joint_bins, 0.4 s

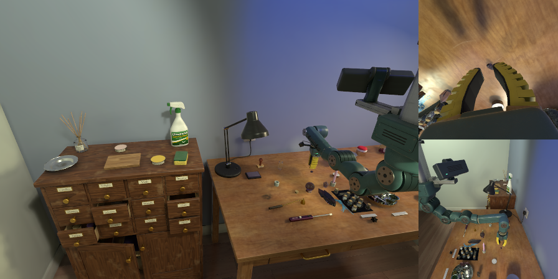R joints 5 43 38 18 0 -100 -72, 551 -105 46, 0 0 -100, 92 -39 -1, 22. Torso joints 244. Base. Camera -479 717 778, 89 -15 -43, -17 -99 0

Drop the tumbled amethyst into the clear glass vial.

128 125 128 129 128 130 103 59 128 128 128 128
